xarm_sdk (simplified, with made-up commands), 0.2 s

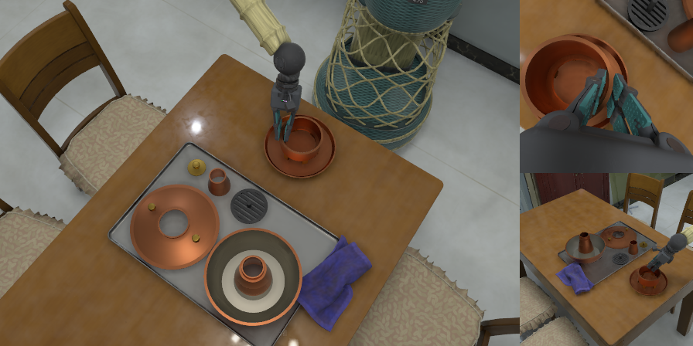R 711 -331 868, 49 6 -87, 2 -100 -6, 14. Camera 1433 -250 2181, -40 -8 -91, -21 98 0
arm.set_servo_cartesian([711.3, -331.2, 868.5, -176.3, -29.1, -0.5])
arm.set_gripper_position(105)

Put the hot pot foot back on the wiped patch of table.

arm.set_servo_cartesian([711.4, -330.7, 869.0, -176.2, -29.1, -0.5])
arm.set_gripper_position(350)
